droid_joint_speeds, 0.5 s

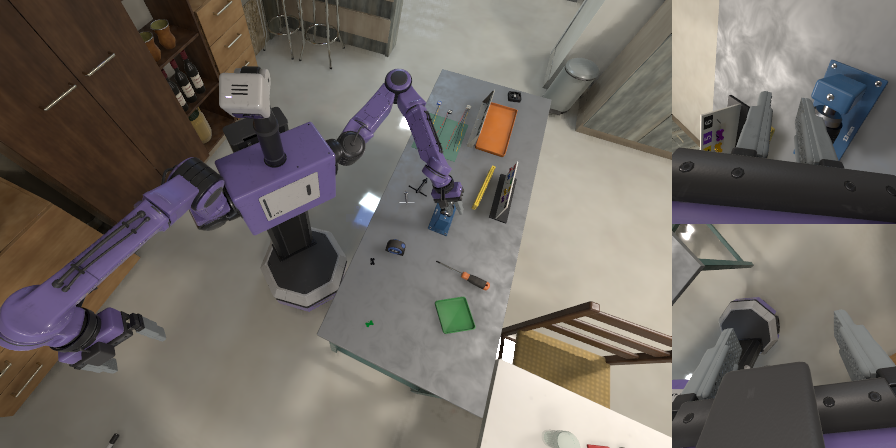R joints 159 -13 -64 81 79 -121 -19, 412 -458 458, 20 8 -98, 9 -99 -7, 94. L joints 63 122 108 134 47 63 -40, 388 524 136, 50 32 -80, -61 -53 -59, 26. Torso joints 747. Base. Camera 660 -125 1119, -40 21 -89, 49 87 -1

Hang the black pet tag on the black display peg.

[0.00, 0.00, 0.00, 0.01, 0.00, 0.01, -0.01, 0.00, -0.12, -0.76, 0.42, 0.10, -0.17, 1.13, 0.24, 0.73, 0.002, 0.000, 0.000, 0.000]
